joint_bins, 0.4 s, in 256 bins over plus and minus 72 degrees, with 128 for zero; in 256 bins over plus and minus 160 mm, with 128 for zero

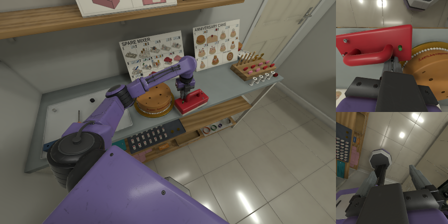R joints 162 74 57 118 8 -152 110, 341 -319 375, 0 0 -100, 0 -100 0, 94. L joints 64 35 122 80 -70 -126 -55, 585 214 82, 0 0 -100, -69 72 0, 8. Torso joints 780. Base. Head 31 55. Camera 111 37 625, 49 29 -82, 52 -86 0

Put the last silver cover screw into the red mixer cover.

128 128 128 128 128 128 128 255 128 128 128 128 128 128 128 61 128 128 128 128 128 128
